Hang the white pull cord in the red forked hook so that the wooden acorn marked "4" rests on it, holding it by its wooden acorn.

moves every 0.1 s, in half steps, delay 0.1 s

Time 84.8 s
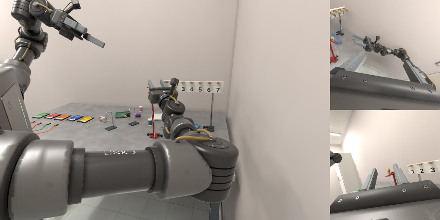C519 R484530440467463587592506538045e516550317 L436487410586544475489467406110e338481471

hold
hold
hold
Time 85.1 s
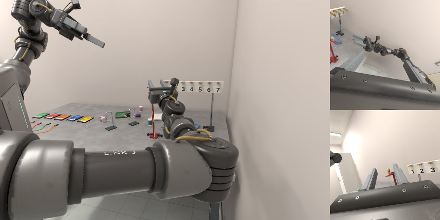C519 R484530440467463587592506538045e516550317 L436487410586544475489467406110e338481471

done
